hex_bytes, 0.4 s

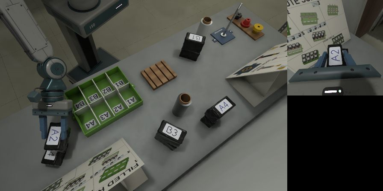R -287 584 138, -2 56 -83, -100 -1 2, 53. Camera 741, 2 89 45, 100 -3 0

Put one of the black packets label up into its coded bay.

64E49354EA647FC66C9FC
